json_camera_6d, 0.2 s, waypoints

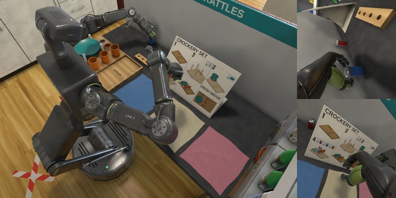R 116 -104 965, 0 57 82, 87 -40 28, 21, tips 15 29 124, 24 65 125, 7 65 125, -10 40 66, -21 39 59. L 17 -476 1406, 37 20 91, -70 -59 42, 48, tips 15 -16 124, 24 -78 126, 6 -79 125, -10 -40 66, -22 -39 60. Base. Camera 1753, 0 -57 -82
{"right": {"position": [0.116, -0.104, 0.965], "rotation": [-0.493, -0.718, 0.492, 0.870, -0.404, 0.283], "gripper": 0.021, "thumb": [0.015, 0.029, 0.124], "index": [0.024, 0.065, 0.125], "middle": [0.007, 0.065, 0.125], "ring": [-0.010, 0.040, 0.066], "little": [-0.021, 0.039, 0.059]}, "left": {"position": [0.017, -0.476, 1.406], "rotation": [-0.614, 0.785, 0.081, -0.695, -0.587, 0.415], "gripper": 0.048, "thumb": [0.015, -0.016, 0.124], "index": [0.024, -0.078, 0.126], "middle": [0.006, -0.079, 0.125], "ring": [-0.010, -0.040, 0.066], "little": [-0.022, -0.039, 0.060]}, "base": [0.000, 0.000, 0.000]}

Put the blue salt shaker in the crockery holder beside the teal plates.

{"right": {"position": [0.116, -0.104, 0.965], "rotation": [-0.487, -0.720, 0.495, 0.874, -0.399, 0.278], "gripper": 0.021, "thumb": [0.015, 0.029, 0.124], "index": [0.024, 0.065, 0.125], "middle": [0.007, 0.066, 0.124], "ring": [-0.010, 0.040, 0.065], "little": [-0.021, 0.039, 0.060]}, "left": {"position": [0.017, -0.476, 1.406], "rotation": [-0.614, 0.785, 0.081, -0.695, -0.587, 0.415], "gripper": 0.041, "thumb": [0.015, -0.018, 0.124], "index": [0.024, -0.078, 0.125], "middle": [0.006, -0.078, 0.125], "ring": [-0.010, -0.040, 0.066], "little": [-0.021, -0.039, 0.060]}, "base": [0.000, 0.000, 0.000]}
